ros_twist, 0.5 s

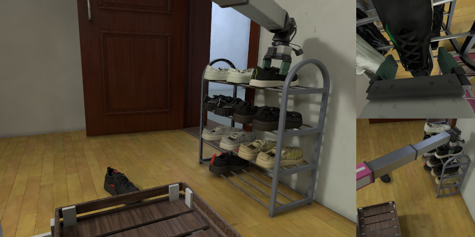R 981 503 599, -12 5 -99, -3 -100 -5, 94. Camera 129 -319 640, 42 88 -23, 90 -43 1

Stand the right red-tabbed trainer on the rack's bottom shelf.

twist: {linear: {x: -0.031, y: -0.004, z: 0.079}, angular: {x: 0.00, y: 0.00, z: 0.00}}
gripper: {position: 0.094}
